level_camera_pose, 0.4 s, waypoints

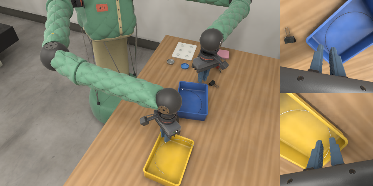R 78 765 492, 0 100 0, -47 0 88, 15. L 265 716 766, 0 100 0, -91 0 -41, 14. Camera 841, -2 72 69, 100 3 0
R519691373500600500453500588015 L566679441500600500409500459014

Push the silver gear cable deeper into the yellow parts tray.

R521688374500600500465500594018
